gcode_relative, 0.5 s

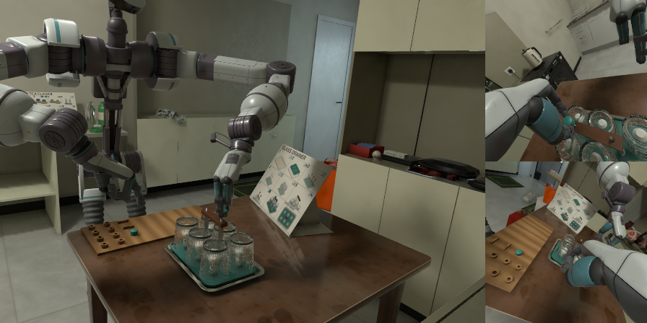R 567 -132 194, 0 -1 -100, -1 100 -1, 0, tips 44 96 117, 40 136 150, 7 50 80. L 685 145 194, 4 -3 -100, -72 69 -5, 9, tips 22 -38 153, 24 -79 155, 9 -56 78. Base. Camera 1494 -330 572, -81 53 -24, 53 85 7

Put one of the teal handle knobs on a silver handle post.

T2 G91 G1 X-4.1 Y-0.3 Z-8.3 A0.0 B0.0 C0.0 S0.0
